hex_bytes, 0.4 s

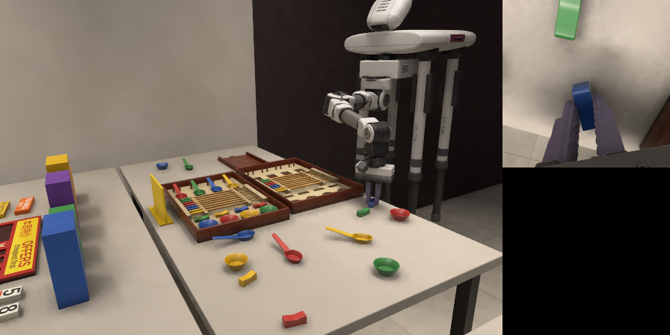R 376 473 1112, 0 100 1, -86 -1 51, 15. Base. Camera 492, -1 30 95, 100 4 0

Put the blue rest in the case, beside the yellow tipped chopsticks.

7F781B7048027FD81BEB0800800800
